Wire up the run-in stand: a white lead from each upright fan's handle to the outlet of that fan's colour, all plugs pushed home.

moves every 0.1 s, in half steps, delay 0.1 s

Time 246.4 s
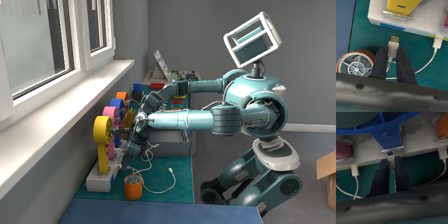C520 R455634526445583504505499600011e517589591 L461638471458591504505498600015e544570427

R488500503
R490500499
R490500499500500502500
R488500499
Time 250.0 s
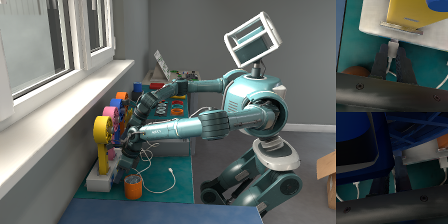C520 R451634526443582503505499600011e518589590 L453652471460592503504499600015e536577433

L472502500
L474500500
hold
L474500500
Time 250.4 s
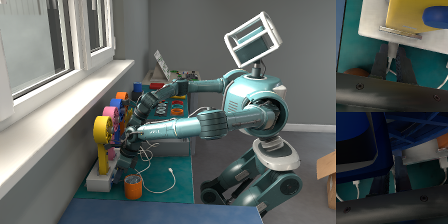C520 R451634526443582503505499600011e518589590 L453652471462592502504499600015e535577434

hold
hold
L480500502
L488500501
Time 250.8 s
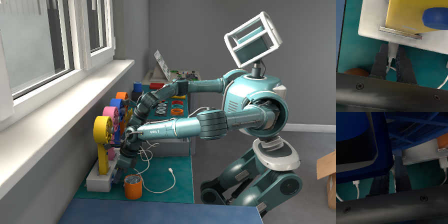C520 R451634526443582503505499600011e517589590 L453652471461592502504499600015e535577434

L494500501
L500500500
L502500502
hold
